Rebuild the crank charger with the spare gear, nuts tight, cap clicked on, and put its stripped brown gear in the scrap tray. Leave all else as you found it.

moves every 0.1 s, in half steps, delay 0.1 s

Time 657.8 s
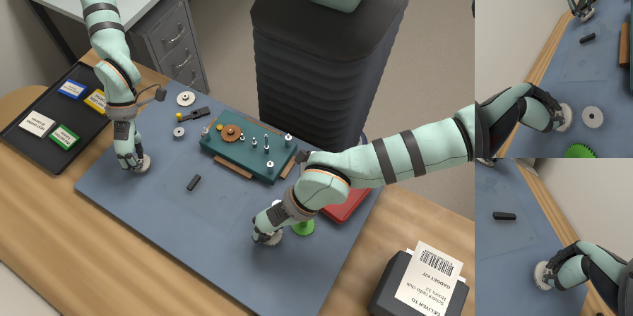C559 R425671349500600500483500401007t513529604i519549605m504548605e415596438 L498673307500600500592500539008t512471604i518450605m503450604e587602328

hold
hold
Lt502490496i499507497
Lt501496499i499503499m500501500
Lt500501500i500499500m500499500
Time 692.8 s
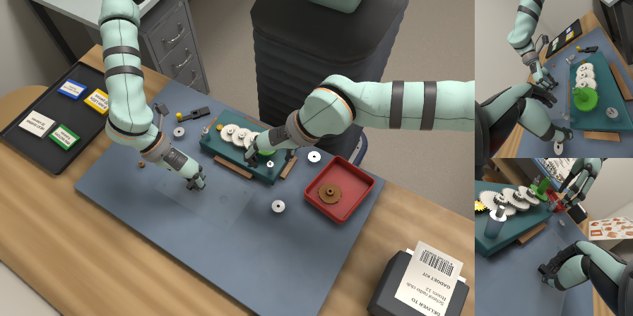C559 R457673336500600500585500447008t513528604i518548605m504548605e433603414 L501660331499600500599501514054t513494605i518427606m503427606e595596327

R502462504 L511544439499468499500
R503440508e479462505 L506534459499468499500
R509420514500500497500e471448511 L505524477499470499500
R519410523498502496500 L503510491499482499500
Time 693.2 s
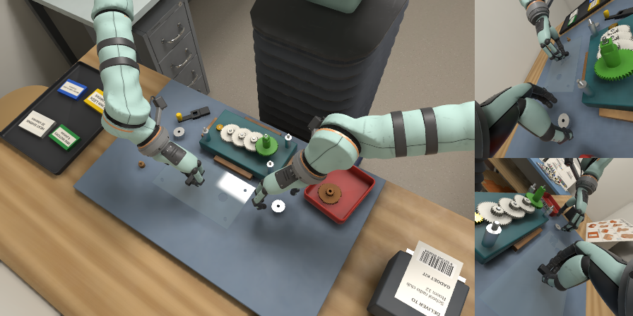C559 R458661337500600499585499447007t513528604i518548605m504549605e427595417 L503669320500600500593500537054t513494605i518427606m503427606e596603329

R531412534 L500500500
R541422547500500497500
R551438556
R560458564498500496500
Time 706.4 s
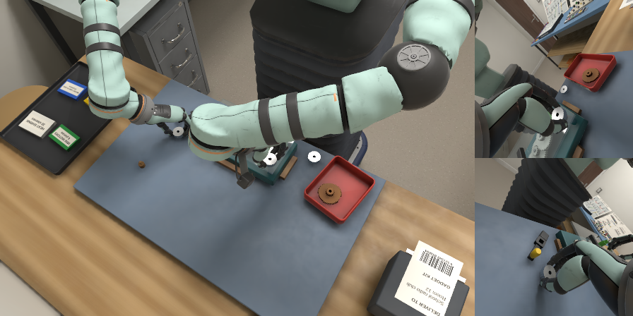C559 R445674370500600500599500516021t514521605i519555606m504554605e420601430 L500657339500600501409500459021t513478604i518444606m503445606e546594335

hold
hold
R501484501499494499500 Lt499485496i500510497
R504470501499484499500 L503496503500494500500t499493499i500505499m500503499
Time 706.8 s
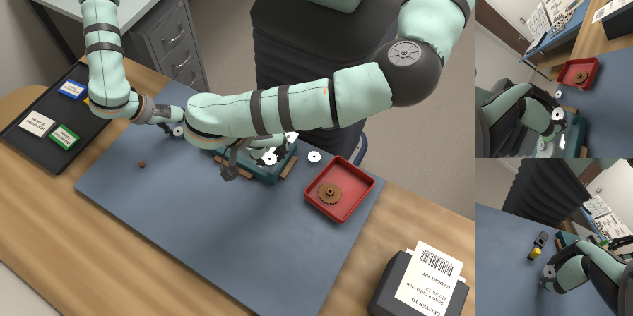C559 R446673370500600500598500517021t515521605i519555606m504554605e420600430 L500657339500600500407500462021t513478604i518444606m503445606e546593335

R506466500500474500500t500517495i498488496 L503498503500456500500t500501500i499500500m500499500
R508466500501468501500 L501498501499414501500i499499500
R514464497500464500500 L501498501499396501500t501501500i499498500m500498500e543502480
R517466494500464500500 L503498500501394501500t501502500i500498500m500497500
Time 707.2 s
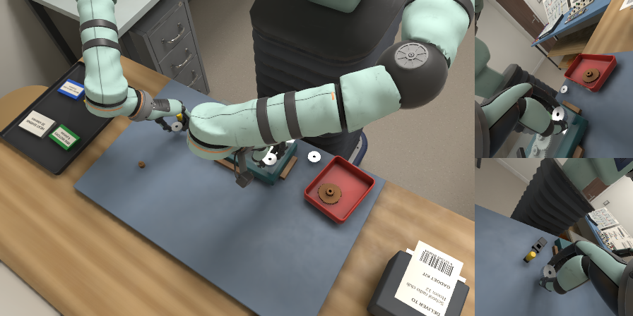C559 R447667370500600500593500537021t514521605i517555605m503554605e422597425 L499657339500600499433500426024t513480605i518442606m503444606e552594332

R520468494501464501500 L503496500501394501500t501504500i500496500m500496500
R522470494501464501500 L504498501501394501500t500505500i500496500m500495500
R524472492500464500500 L504498501501394501500t500502500
R524474492500464500500e524482462 L503496503501394501500t499500500i500500499m501498499e591500484
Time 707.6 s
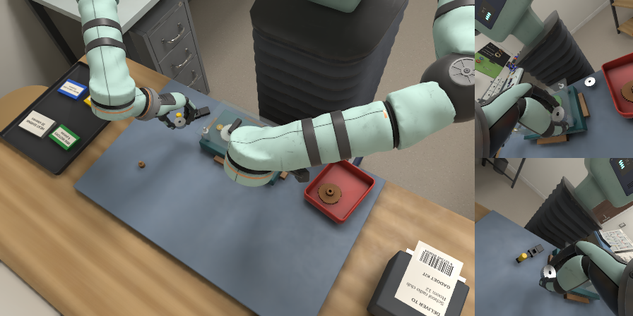C559 R451660368500600500579500561021t514521605i517555605m503554605e425593418 L500657339501600500508500400032t513483605i518438606m503440606e570596327

R525476491500464500500 L501496501499394501500
R525478491500464500500t499516495 L503498500499394501500
R525480491500464500500 L503498503500396503500
R528482491500466500500 L503498503500398503500
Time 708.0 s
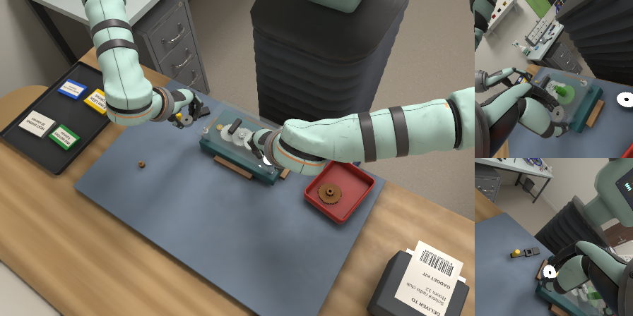C559 R456655365500600500559500581021t514521605i517555605m503554605e431590411 L500657338501600499578498438032t513483605i518439605m504438605e587592325

R528486491499468501500 L502496504500406503500e531484499
R525488491500468500500 L500496508501412501500e526528508
R524494492500468500500 L499498507500408500500
R520502494499466501500 L500498503497398500500
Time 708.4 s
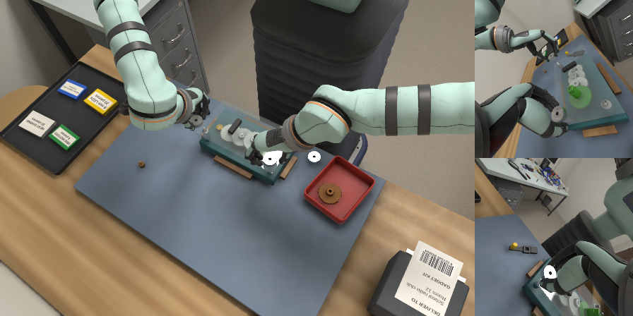C559 R463653362500600500533500594021t513521604i517555605m503554605e437589405 L500657339502600501599498514032t513483605i518439605m504438605e592595326

R513506498500474500500 L499496501496394502500
R506502500500488500500 L497494503496392502500
L497494503497392500500
L497496503496394499500
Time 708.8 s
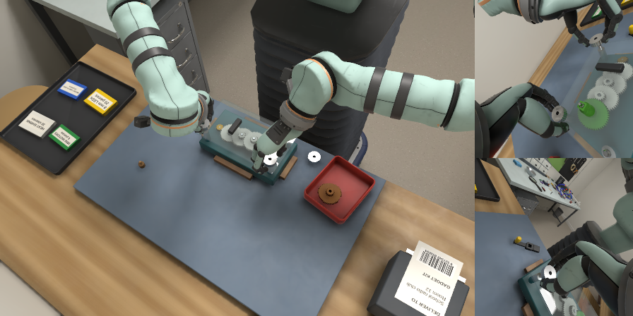C559 R465654361500600500522500598021t513521604i517555605m503554605e440589403 L500657339500600502565498576032t513483605i518439605m504438605e583608330

Rt501517495i500489497 L497496503496418499500
L497494503496462499500
hold
L503498503
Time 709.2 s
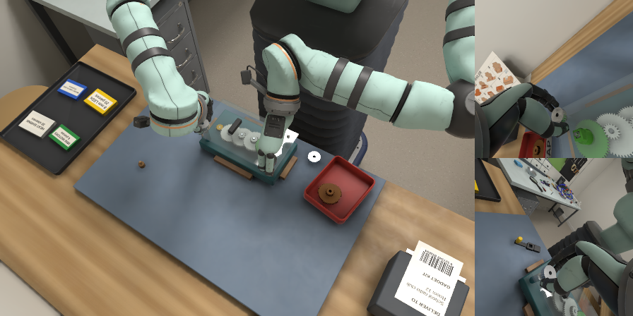C559 R464654361500600500522500598021t513521604i517555605m503554605e440589403 L499657339499600501523499597032t513483605i518439605m504438605e574613333

hold
R502498504
R500502506
R500504506
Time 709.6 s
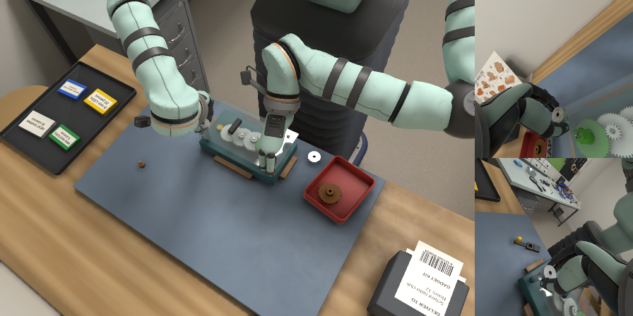C559 R464655362500600500522500598021t513521604i517555606m503554605e440590403 L500657339500600500523500597032t513483605i518439605m504438605e574613333

R500504503
R500504503
R500504503
R501502501
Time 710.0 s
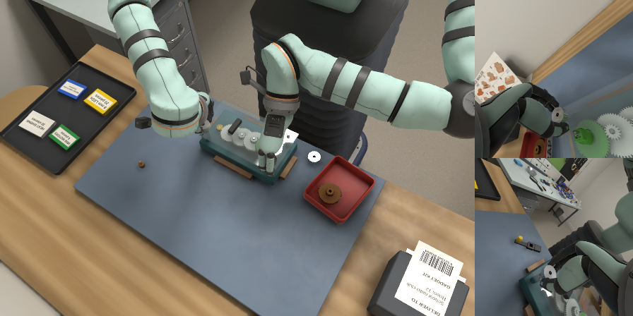C559 R464656362500600500522500598021t513521604i517555606m503554605e440591403 L500657339500600500523500597032t513483605i518439605m504438605e574613333

hold
R500498503
hold
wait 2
R500498503500542500500 Lt500497500i500502500m500502500
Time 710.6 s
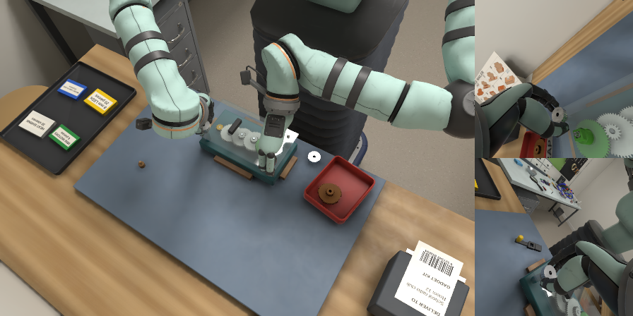C559 R464657362500600500522500598021t513521604i517555606m503554605e440591403 L500657339500600500523500597032t513483605i518439605m504438605e574613333

R503498503500586500500 L502496504t500494500i500504500m500504500
R502498504499598499500 Li500504500m500504500
R500498503499598499500e447504551 L500496503t500495500i500504500m500504500
R501498501500600500500 Lt500501500i500499500m500504500
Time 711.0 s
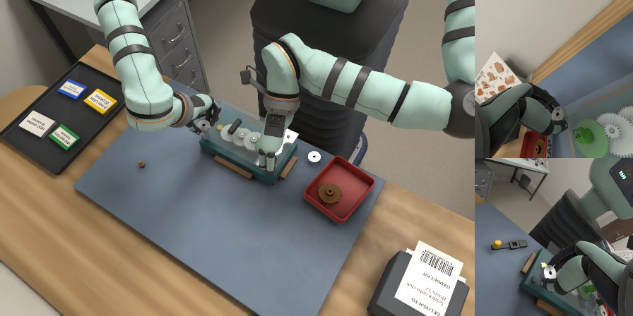C559 R465657362499600500585501552021t512521604i517555606m503554605e430592412 L500657339500600500523500597024t512479605i518442605m504443605e574613333

R501498501500600500500 L501496501500506500500t500501500i500499500m500504500
R500498503499600499500 L501498501500544500500t501496499i500503500m499500500
R500498503499600499500e454490569 L501498501500586500500t501489498i500507499m500502499e567462478
R501498501499600499500 L503496503500604500500t501486497i500509498m500503499
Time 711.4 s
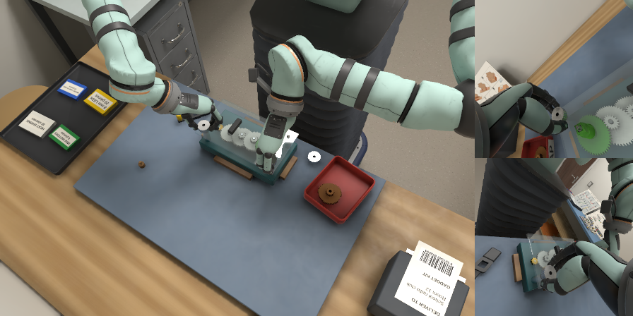C559 R465657362499600501599501488021t511521604i517555606m503554605e419591427 L500657339501600500554499584023t513478605i518442606m503443605e582609330

R500498500499598499500t504517495 L503496500500606503500t500486496i500509497m501505498
R499500501499590501500 L503496500500598503500t500486496i499510497m500506498
R500500503499582501500 L501496501501588501500t500485495i499510497
R502498504499576499500e493486513 L500496500503584500500
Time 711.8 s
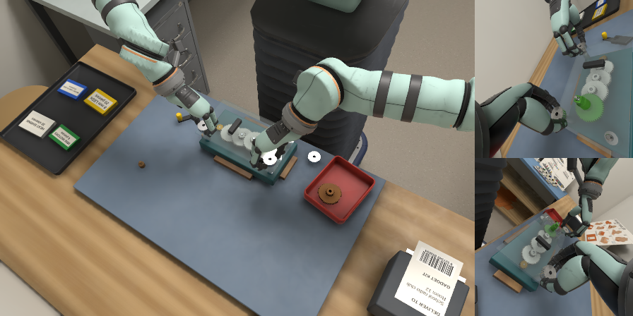C559 R465657361499600501562501422021t513521604i517555606m503554605e414582434 L500657339501600500598499517021t513476604i517443605m503443605e593598327

R503500506499578499500e495536526 L500496500501586501500
R502500504500582500500 L500496500501588501500
R500498503499590501500 L500496500500592500500
R500498503499594501500 L500494500500598500500
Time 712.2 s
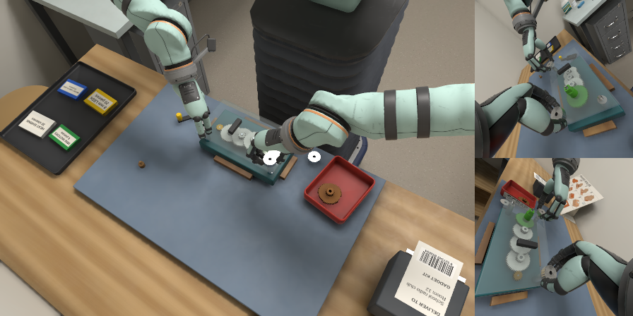C559 R464657362501600501502501400021t512522604i517556606m503555605e414592438 L500657339501600499587499450021t513476604i517443605m503443605e589590325

R501500501499598501500 L500494500501604501500
R501500501500600503500 L499496501503606500500
R501498501500600503500e545540438 L497496503503608500500
R500498503500596503500 L499494504501608499500
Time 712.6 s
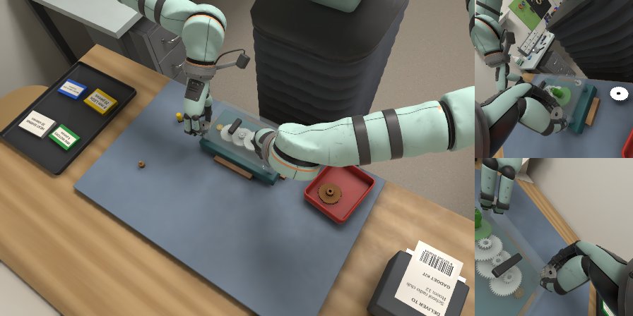C559 R464657361502600500433501426021t513522604i517556606m503555605e421602429 L500657339499600500523500403021t513477604i517443605m503443605e574595326

R503498503500562503500 L499494504499606499500
L499494504499606499500
L499494504499608499500
R500498503500500503500 L499494504499608499500t499485496
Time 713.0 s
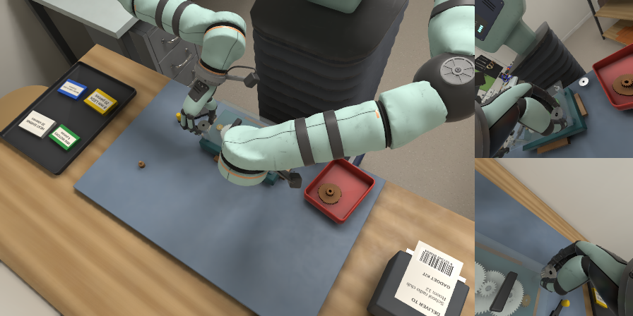C559 R464657361501600499420501440021t513522604i517556606m503555605e426605424 L500657338499600500454500411021t513477604i517443605m503444605e555595331

L500494506499608499500
L500494506499602499500
Rt502515496 L500494506499566499500
L502494504499524499500
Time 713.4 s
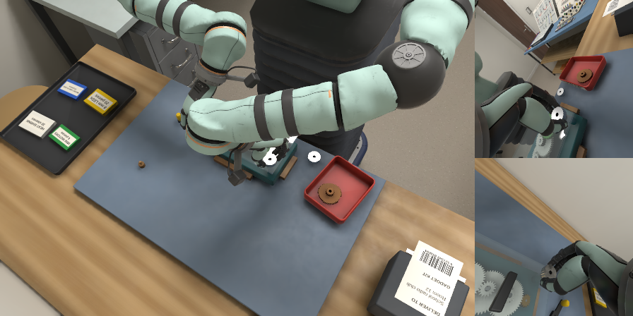C559 R464657361500600499420500440021t513522604i517556606m503554605e426605424 L500657339500600500408500460021t513478605i517444605m503444605e546593335

Lt498483495m501504498
hold
Rt501513497i500490497m500496499 Lt498487496i500507498
Rt500505499i500496499m500498500 L502494504500502500500t500495499i500503500m500502500
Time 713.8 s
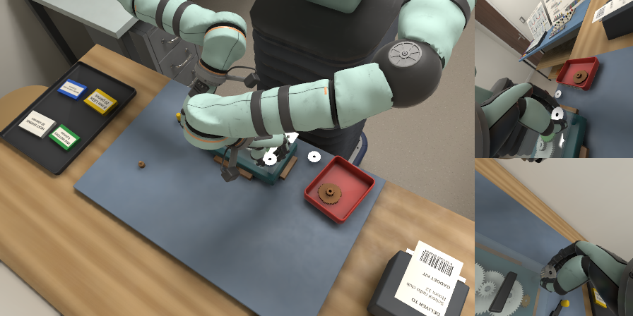C559 R464657361500600499420500440021t513521604i517556606m503554605e426605424 L500657338500600500408500462021t513478605i518444605m504444605e546593335

R503498503501496501500t500499500i500501500m500501500 L502494504500496500500t501500500i500499500m499500500
R503498503501460501500t500499500i500502500 L502496504500460500500t500501500m499499500
R503498503500416500500t500498500i500502500m500502500e458478554 L502496504500418500500t500502500i500498500m500498500
R500498503500396500500t500498500i500502500m500502500 L502496504500398500500t500502500i500498500m500497500e540500480
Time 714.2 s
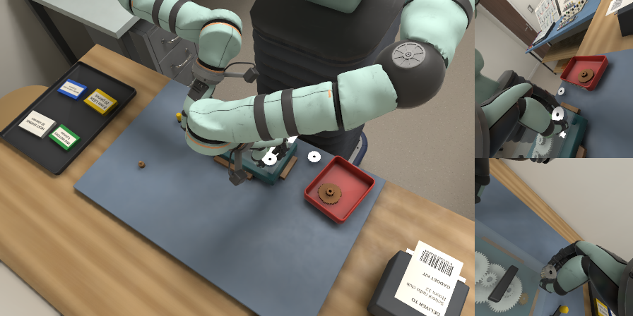C559 R464657362500600500451501413026t513520604i518559606m503557606e421603429 L499657339500600500431500428026t513481605i518442605m503443605e549594333

R500496503500392500500t500496500i500503500m500504500 L503496500500392500500t500503500i500497500m500496500
R503496503500392500500t500497500 L504496498500392500500t501502500i500498500
R504496501499392499500t500499500i499502500 L504498498501394501500
R501496501499402499500i500501500e487428496 L503498500501406501500t500501500
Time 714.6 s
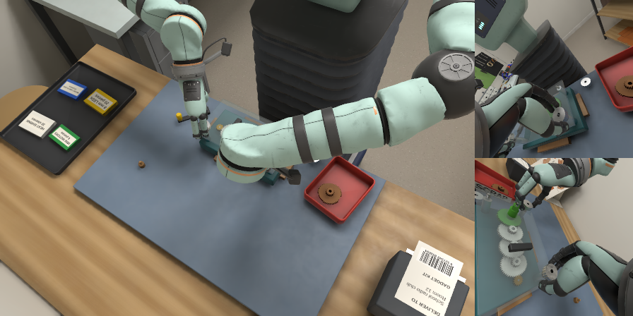C559 R465657362500600501521501402031t513517604i517561606m503560606e414592439 L499657339500600499495499400031t513483605i518440605m503439605e564595328

R500494500499416499500 L503496500501418501500
R496494499499422499500m500501500 L503496500501422501500t499500500m501500500
R496496496500420500500e508512483 L503498503501418501500i500499500
R499496499500418500500 L503498503501416501500e563486494
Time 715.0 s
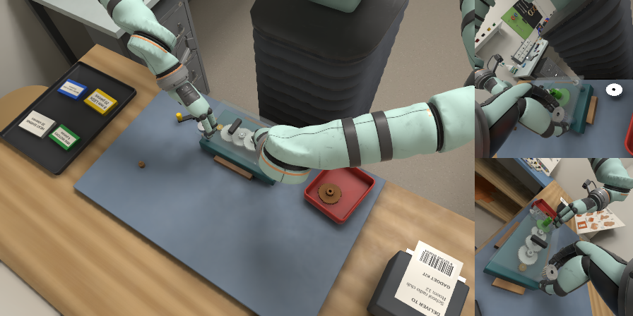C559 R464657362499600500574501433032t513517604i517562606m503561606e414584434 L500657339501600500555500417031t513483605i518440605m503439605e580595326

R503496503500410497500i500499499 L503498503499410501500
R503496503500402497500 L501498501497404500500
R503498503500402500500 L503498503500404500500
R503496500500406500500 L503496506503408503500e530514506
